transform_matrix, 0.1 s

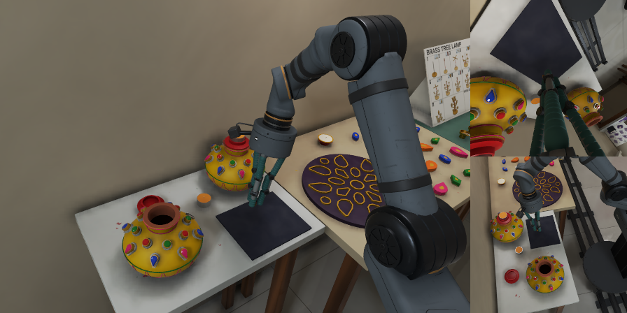R 546 -86 830, -8 24 -97, -100 -1 8, 14. Base. Camera 69 353 1426, 64 -49 -59, -56 -82 7
matrix: -0.006 -0.997 -0.083 0.546 -0.971 -0.014 0.241 -0.086 -0.241 0.082 -0.967 0.830; gripper: 0.014
base: 0.000 0.000 0.000

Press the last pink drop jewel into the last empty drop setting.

matrix: -0.109 -0.987 -0.114 0.551 -0.926 0.059 0.372 -0.055 -0.360 0.146 -0.921 0.841; gripper: 0.000
